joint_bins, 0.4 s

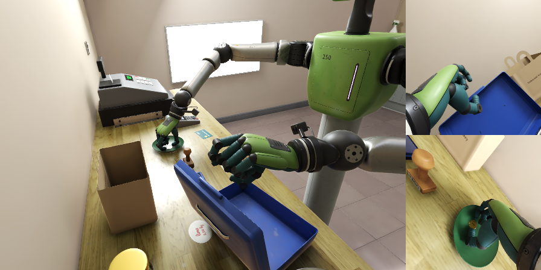R joints 94 47 -121 75 84 -26 24, 684 -326 0, 3 1 -100, 97 22 3, 17, tips 17 24 106, 17 69 107, 6 44 75, -9 41 66, -22 39 60. L joints 69 46 -64 82 -130 12 -156, 766 191 238, 68 -35 -64, -57 30 -76, 24, tips 17 -20 106, 16 -74 108, 6 -44 74, -10 -40 66, -22 -39 60. Camera 959 479 513, -43 -77 -48, -86 51 -5

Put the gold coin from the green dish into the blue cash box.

128 128 128 128 128 128 128 25 129 133 128 128 122 128 128 128 128 128 128 128 128 128 128 128 128 128 128 128 128 128 64 128 128 128 128 128 128 128 128 128 128 128 128 128 128 128
